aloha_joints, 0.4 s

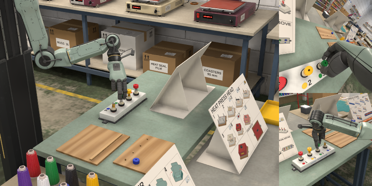R joints -44 3 103 -38 -103 81, 461 200 98, -1 0 -100, 69 -73 -1, 29, tips 19 33 148, 31 80 150, 8 81 149, -14 52 68. Torso joints 836. Base. Camera 1587 -1248 988, -52 74 -43, 82 57 -2
[-0.771, 0.046, 1.791, -0.659, -1.795, 1.416, 0.25, 0.019, 0.033, 0.148, 0.031, 0.080, 0.150, 0.008, 0.081, 0.149, -0.014, 0.052, 0.068, 0.836, 0.000, 0.000, 0.000]

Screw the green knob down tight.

[-0.671, -0.125, 1.969, -0.481, -1.406, 0.834, 0.26, 0.019, 0.032, 0.148, 0.030, 0.081, 0.150, 0.008, 0.081, 0.149, -0.013, 0.048, 0.079, 0.836, 0.000, 0.000, 0.000]
